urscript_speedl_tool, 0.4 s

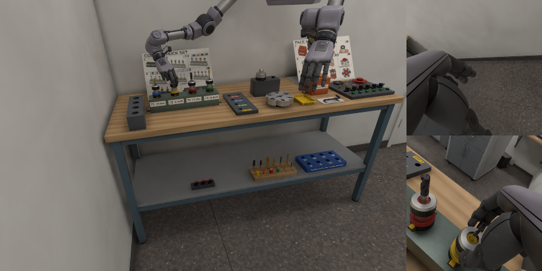R -182 388 1285, 20 98 10, 44 0 -90, 39, tips 15 19 125, 23 73 126, 5 73 125, -12 43 55, -28 40 51. L 355 272 819, 0 100 0, 57 0 82, 96, tips 15 12 123, 26 -105 124, 5 -106 125, -16 -106 122, -40 -102 103. Base. Camera 1357, -2 49 87, 100 5 0

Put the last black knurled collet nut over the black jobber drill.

speedl(in_tool([0.002, -0.007, -0.002, 0.01, -0.46, 0.00]), a=5) # right
rq_move(102) # right
set_thumb([0.002, -0.021, 0.000]) # right
set_index([0.003, 0.032, -0.002]) # right
set_middle([0.000, 0.023, 0.000]) # right
set_ring([-0.001, -0.005, 0.014]) # right
set_little([-0.001, -0.003, 0.010]) # right
speedl(in_tool([0.000, 0.000, 0.000, 0.00, 0.00, 0.00]), a=5) # left
rq_move(0) # left
set_thumb([0.000, 0.000, 0.000]) # left
set_index([0.000, 0.000, 0.000]) # left
set_middle([0.000, 0.000, 0.000]) # left
set_ring([0.000, 0.000, 0.000]) # left
set_little([0.000, 0.000, 0.000]) # left
set_base([0.000, 0.000, 0.000])
